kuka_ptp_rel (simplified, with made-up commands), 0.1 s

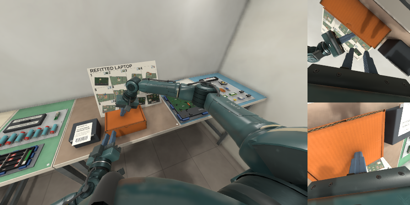R joints 76 21 -83 76 85 -64 -126, 555 0 93, 13 42 -90, -1 91 42, 0. L joints 29 39 -81 128 -46 -71 -70, 420 65 109, 96 -23 -14, 15 89 -43, 26. Torso joints 435. Base. Head -20 40. Camera 109 -29 521, 72 -26 -64, -34 -94 0

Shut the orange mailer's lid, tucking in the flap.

R: PTP_REL {A1 0.06, A2 0.10, A3 0.03, A4 0.19, A5 0.01, A6 -0.07, A7 0.11}
L: PTP_REL {A1 -1.57, A2 0.84, A3 0.87, A4 -0.02, A5 -2.15, A6 0.53, A7 4.87}
